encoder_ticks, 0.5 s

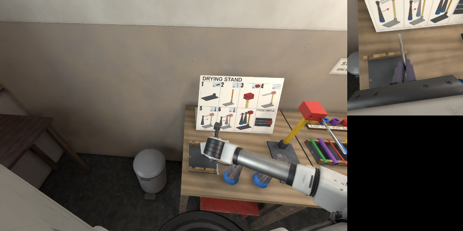R joints 59 92 -114 135 -145 67 67, 688 32 71, 60 1 -80, 34 -91 24, 7. Torso joints 672. Base. Camera 243 35 685, 64 30 -71, 43 -90 0
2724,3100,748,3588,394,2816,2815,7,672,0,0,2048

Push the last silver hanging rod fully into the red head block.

2828,3237,957,3667,642,2799,2745,0,672,0,0,2048
